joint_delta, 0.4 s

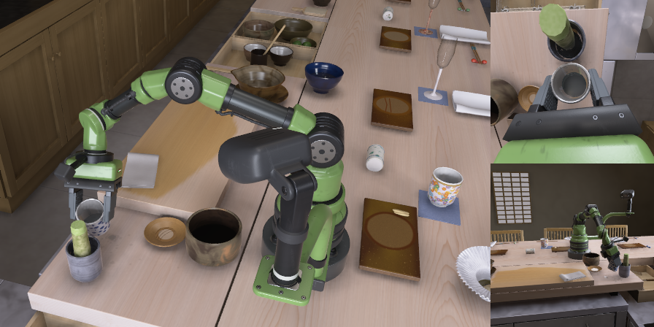R joints -6 66 62 12 69 49, 404 118 1016, -8 43 -90, 99 17 0, 52. Camera -32 785 1683, 17 -80 -58, -97 -25 6

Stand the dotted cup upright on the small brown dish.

R546542468566568388490
